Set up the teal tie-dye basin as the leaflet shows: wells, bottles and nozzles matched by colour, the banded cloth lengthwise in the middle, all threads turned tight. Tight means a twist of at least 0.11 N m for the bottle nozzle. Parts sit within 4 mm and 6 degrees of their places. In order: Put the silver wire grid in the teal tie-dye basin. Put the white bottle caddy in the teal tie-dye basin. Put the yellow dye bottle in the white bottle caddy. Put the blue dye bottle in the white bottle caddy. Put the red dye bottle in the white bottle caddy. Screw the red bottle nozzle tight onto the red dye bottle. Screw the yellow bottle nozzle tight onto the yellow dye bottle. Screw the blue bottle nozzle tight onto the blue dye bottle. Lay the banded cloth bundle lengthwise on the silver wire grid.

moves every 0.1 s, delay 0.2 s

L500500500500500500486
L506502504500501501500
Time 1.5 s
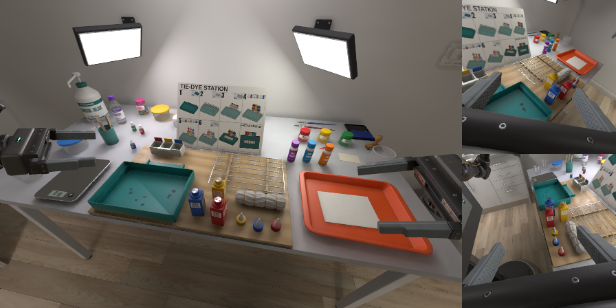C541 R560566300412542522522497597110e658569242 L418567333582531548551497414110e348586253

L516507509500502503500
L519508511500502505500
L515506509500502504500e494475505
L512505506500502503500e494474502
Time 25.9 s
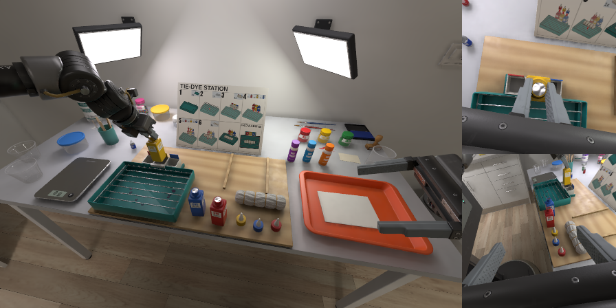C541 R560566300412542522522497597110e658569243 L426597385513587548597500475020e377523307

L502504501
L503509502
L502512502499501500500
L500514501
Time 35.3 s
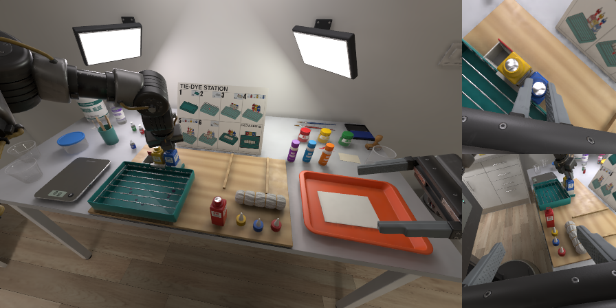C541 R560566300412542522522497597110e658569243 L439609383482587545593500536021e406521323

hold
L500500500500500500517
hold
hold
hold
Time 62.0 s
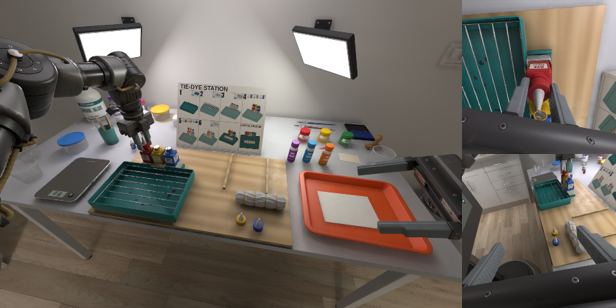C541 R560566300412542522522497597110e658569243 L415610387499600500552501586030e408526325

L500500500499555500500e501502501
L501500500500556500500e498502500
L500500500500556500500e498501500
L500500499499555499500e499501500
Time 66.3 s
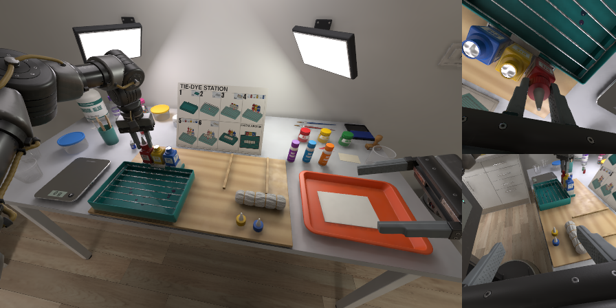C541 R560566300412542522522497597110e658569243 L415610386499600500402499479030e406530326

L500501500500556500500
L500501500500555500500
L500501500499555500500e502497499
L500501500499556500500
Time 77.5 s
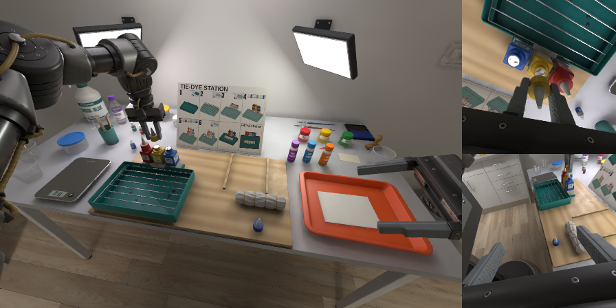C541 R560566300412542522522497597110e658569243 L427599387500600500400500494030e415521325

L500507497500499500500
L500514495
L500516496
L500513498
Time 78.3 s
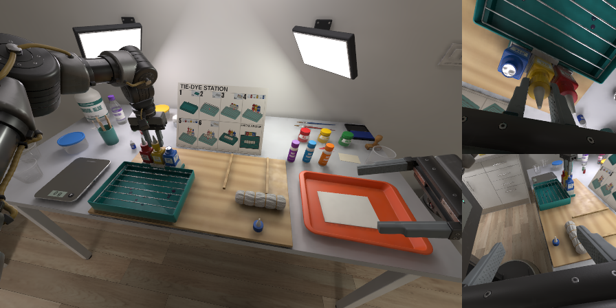C541 R560566300412542522522497597110e658569243 L427607385500600500400500493030e411525326

L499502500
hold
hold
hold
L500502500499523500500
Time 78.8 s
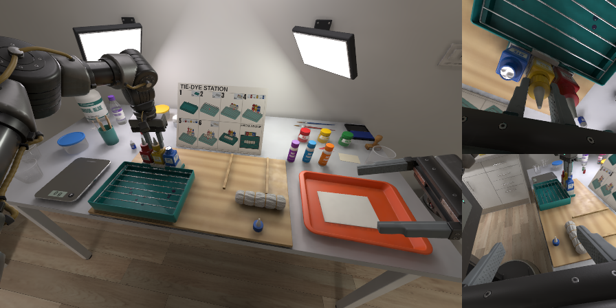C541 R560566300412542522522497597110e658569243 L427609385500600500400500493030e410526326

L500502500499547500500
L500502500499555500500
L500502500499556500500e502499500
L500502500500556500500
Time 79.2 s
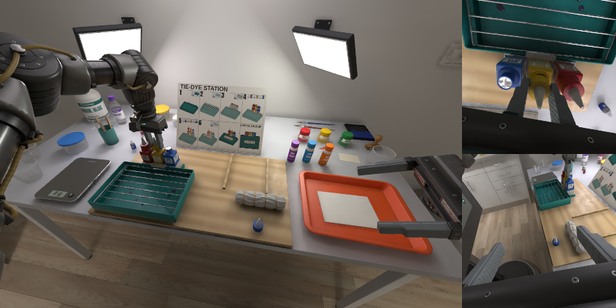C541 R560566300412542522522497597110e658569243 L427609385500600500407500536030e411525326

L499502500500557500500e498501500
L499502500499557500500
L500502500499556500500e501502501
L500502500500556501500e499503501
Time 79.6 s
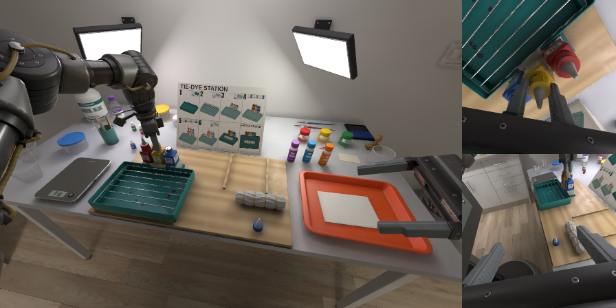C541 R560566300412542522522496597110e658569243 L427609385500600500464500593030e412524326

L499502500500556500500e499504502
L499502500499557500500
L499502500500556501500e501500501
L500502500500556501500e500503501
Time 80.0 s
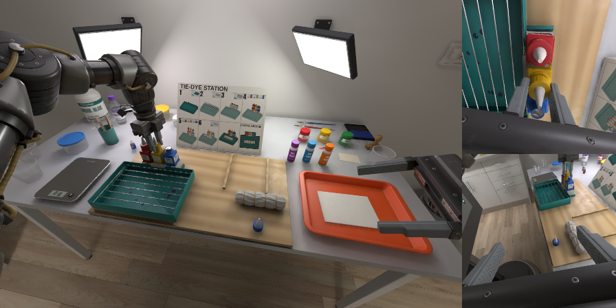C541 R560566300412542522522497597110e658569243 L427609385500600500546500589030e411524326

L499502501500556501500
L499502501500557501500e502501502
L499502501500557501500e499503501
L499502501500556500500e500503502
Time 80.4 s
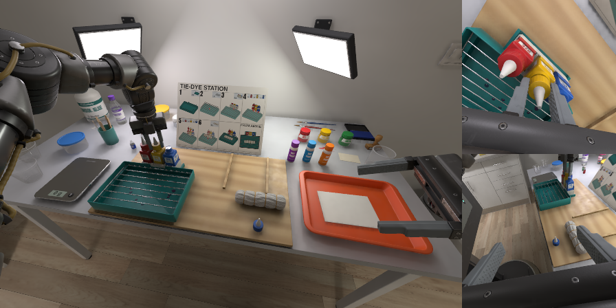C541 R560566300412542522522497597110e658569243 L427609385500600500597500526030e412524326

L499502501500555500500
L500502501500556501500e500501500
L500502501500552501510
L500502501500533500508e499502500
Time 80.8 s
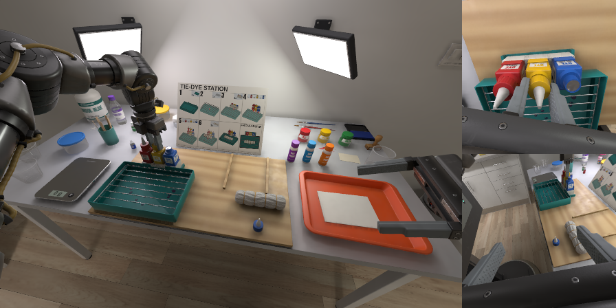C541 R560566300412542522522497597110e658569243 L427609385500600499589499455030e412524326

L500501501500513500500
hold
L500499500501496500500
L500500500501476500500
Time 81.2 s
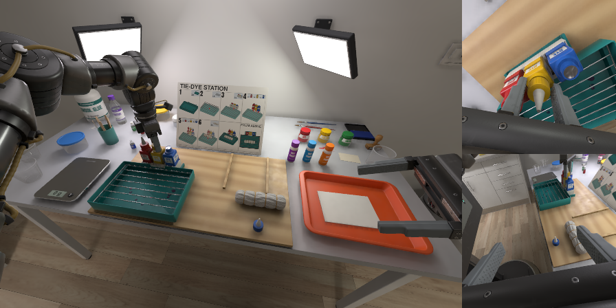C541 R560566300412542522522497597110e658569242 L427609385499600499556500417038e412525326

L500500500500456500500
L500500500500446500500
L500500500500444500500e498505501
L500500500501445500500e499500500
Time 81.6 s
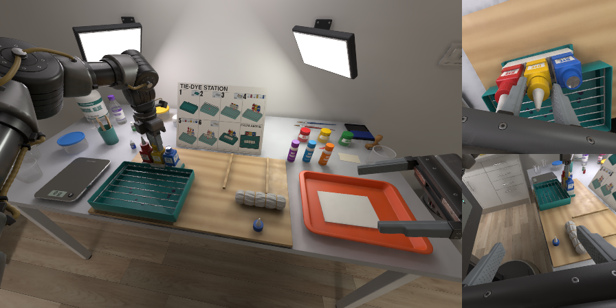C541 R560566300412542522522497597110e658569243 L427609385500600500580500440038e411526326

L500500499501445500500
L500500499501444500500e498501500
L499500500500445500500e502497500
L500500500500444500500e503497500
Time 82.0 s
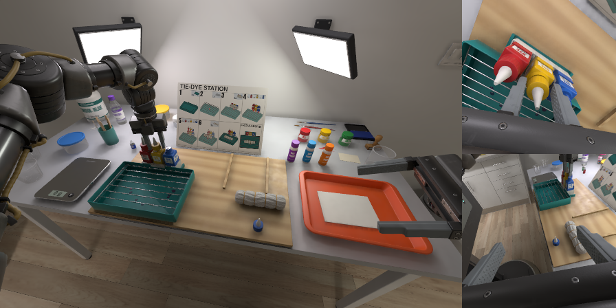C541 R560566300412542522522497597110e658569243 L427609385500600500595500530038e410529327

L500500500500444500500
L500499500501445500500e500501501
L499500500501444500500e499497499
L500500499500445500500e501499500
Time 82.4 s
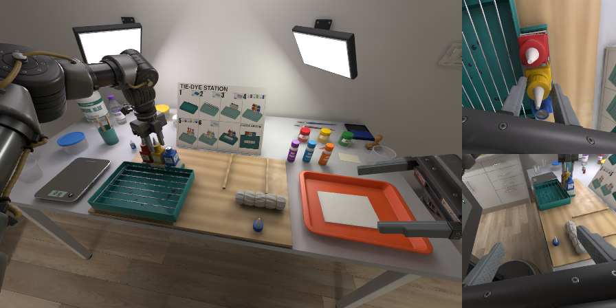C541 R560566300412542522522497597110e658569243 L427609385500600500541500591038e410528327

L500500499500444500500e501499500
L500500500501445500500
L500500500501444500500e499501500
L499500500500444500500e503498500
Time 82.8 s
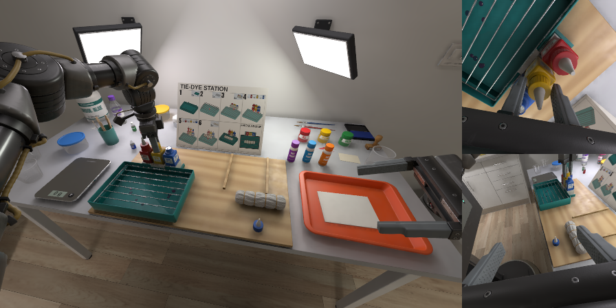C541 R560566300412542522522497597110e658569242 L427609385499600500460500592038e411528327

L500499500500444500500
L501500500501445500500e499501500
L500501499501448500500e499497499
L500500500500467500500
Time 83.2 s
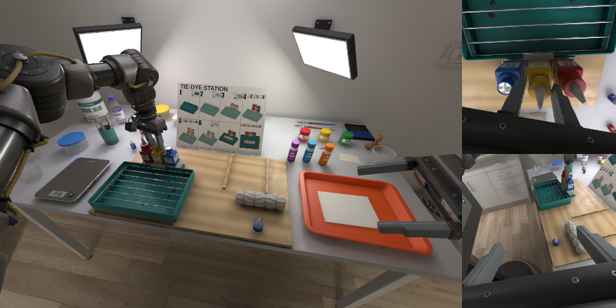C541 R560566300412542522522497597110e658569243 L427609385499600500405499532038e411529327

hold
L500500500
L499500500500500500489
hold
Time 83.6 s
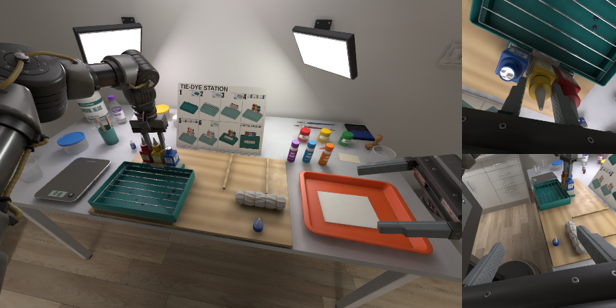C541 R560566300412542522522497597110e658569243 L427609385499600499400499493038e411528327

hold
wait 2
L500500499500500500496
hold
hold
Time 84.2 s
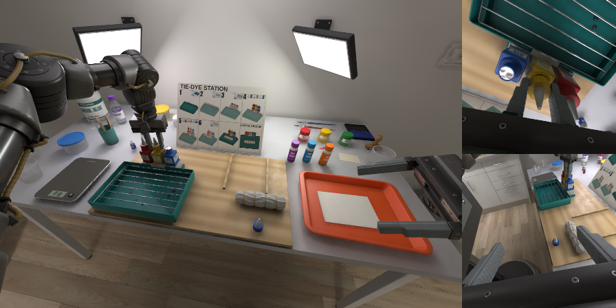C541 R560566300412542522522497597110e658569243 L427609385499600500400499493030e411528327

hold
L500500500500523500500
L500500500500547500500e502489497
L500500500500555500500
L500500500499555500500
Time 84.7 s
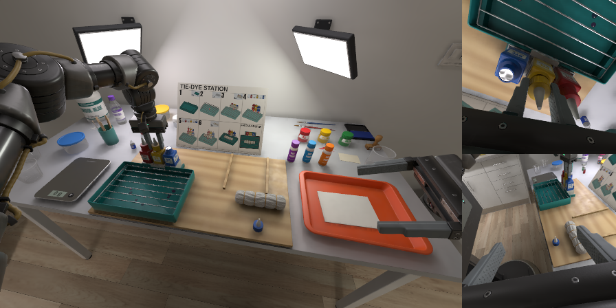C541 R560566300412542522522497597110e658569242 L427609385499600500400499506030e411528327

L500500500499555500500e502499500
L500500500500556500500e499502501
L500500500500555500500e499501500
L500500500500555500500e500500500
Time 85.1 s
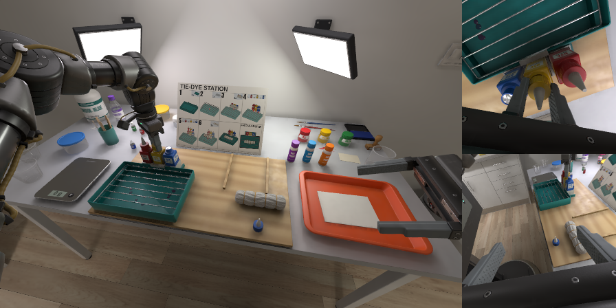C541 R560566300412542522522497597110e658569243 L427609385500600499438500578030e412524326

L500500500500556500500e500501501
L500500500500556500500e500501501
L500500500500556500500
L500500500500556500500e500499500
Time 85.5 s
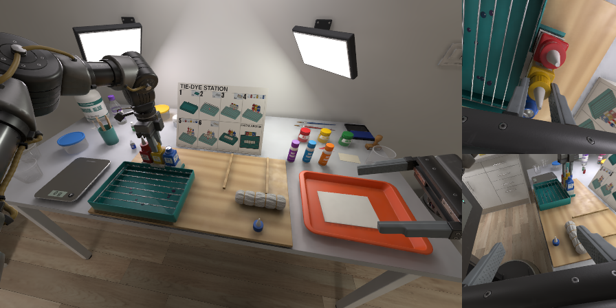C541 R560566300412542522522497597110e658569243 L427610385500600499516501599030e411525326

L500500501500556500500e499503501
L499500501500555500500e499502500
L500500501500556500500e500500500
L500500501500556500500e500500500
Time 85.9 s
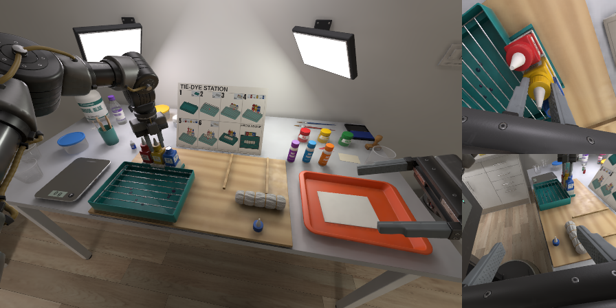C541 R560566300412542522522497597110e658569243 L427610385500600499584501554030e412525326

L500500501500556500500
L500500500500556500500e499498499
L500500500500556500500e497502500
L500501500500551500510e497503500
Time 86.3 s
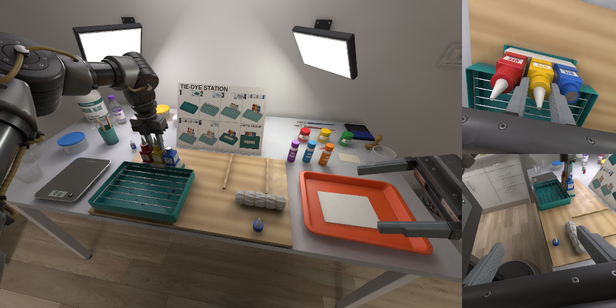C541 R560566300412542522522497597110e658569243 L427610385500600499599500484030e412524326

L500500501500533500508
hold
L500500500
L500500499500496499500
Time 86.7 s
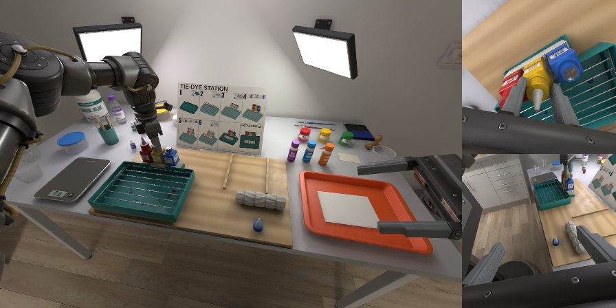C541 R560566300412542522522497597110e658569243 L427610385499600500557500418040e412525326

L500500500500477499500
L500500500500456500500
L500500500500446500500
L500501500501444500500e497505501
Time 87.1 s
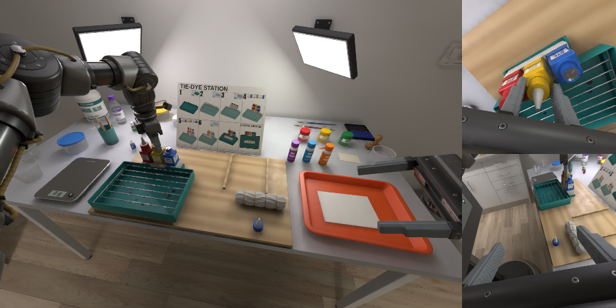C541 R560566300412542522522497597110e658569243 L427610385500600500567500426038e411526326

L499500500501445501500e500500500
L499499499500444500500
L500500499500444500500e500501500
L500501500500444500500e502498500
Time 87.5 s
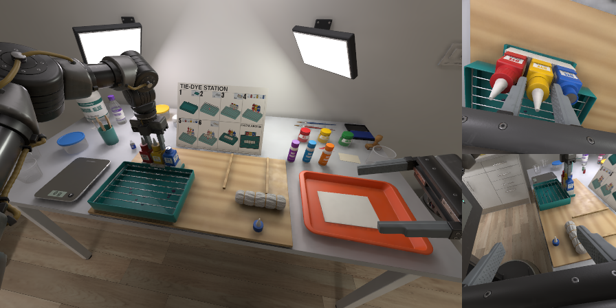C541 R560566300412542522522497597110e658569243 L427610385499600500600501499038e411528327

L501500500501445500500e501498500
L500499500501445500500e499500500
L499499500501445500500e499500500
L500500500500444500500e501500500
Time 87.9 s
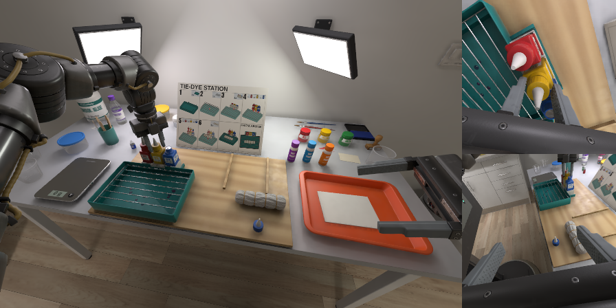C541 R560566300412542522522497597110e658569243 L427610385500600500567501574038e410528327

L500501500500445500500e501501500
L500500500500444500500e501500500
L500500499501445500500e499500500
L500500500501445500500e499500500
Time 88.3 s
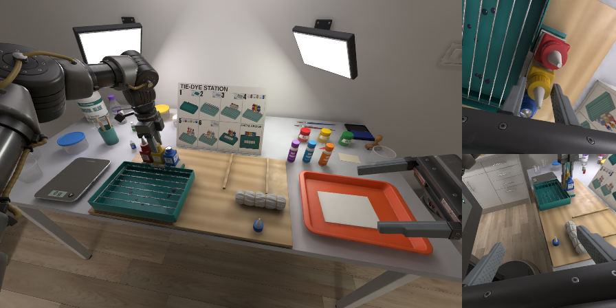C541 R560566300412542522522497597110e658569243 L427610385499600500490500599038e411528327

L500500500500445500500e500500499
L500500500500445500500e501500500
L500500500500444500500e499501499
L500500500501448500500e499499499
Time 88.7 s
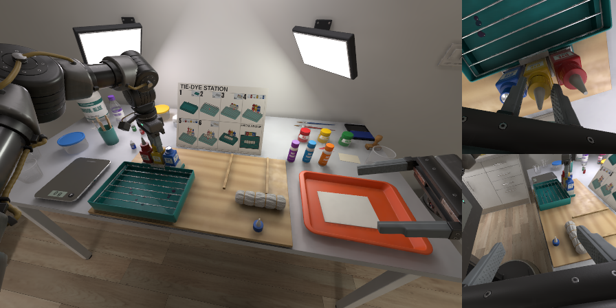C541 R560566300412542522522497597110e658569243 L427610385499600500420500560038e411528327

L500500499500467500500
L500499500500489500500
hold
L500500500500500500488
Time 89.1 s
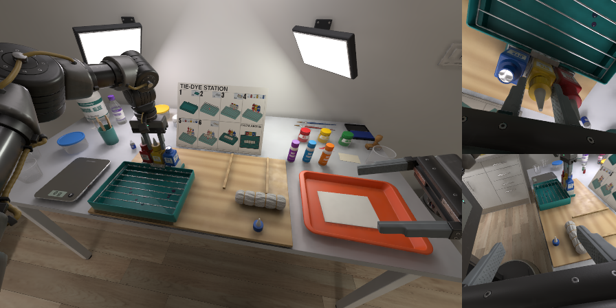C541 R560566300412542522522497597110e658569243 L427610385499600500400499494038e411528327

hold
hold
hold
hold
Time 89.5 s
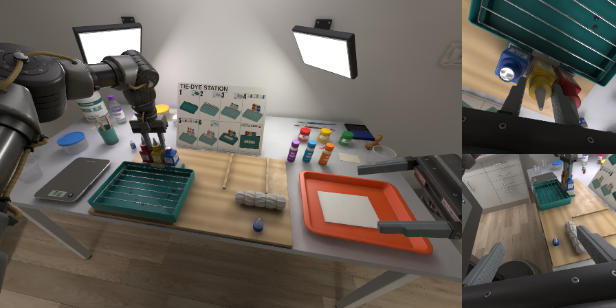C541 R560566300412542522522497597110e658569243 L427610385499600500400499493038e411528327

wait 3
L500500500500523500500
L500500500500546500500e501489497
L500500500500555500500
L500500500500555500500e502494499
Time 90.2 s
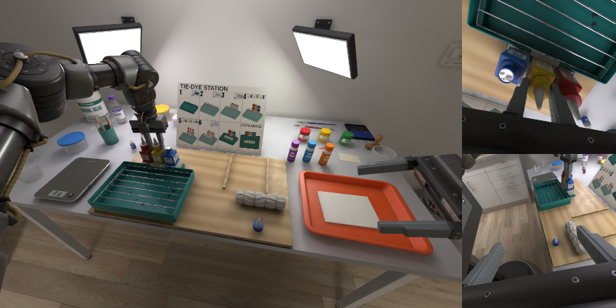C541 R560566300412542522522497597110e658569243 L427610385499600500400499507030e411528327

L500500500499556500500e500500499
L500500500499556500500
L500500500500555500500e500499500
L500500500500556500500e498502500
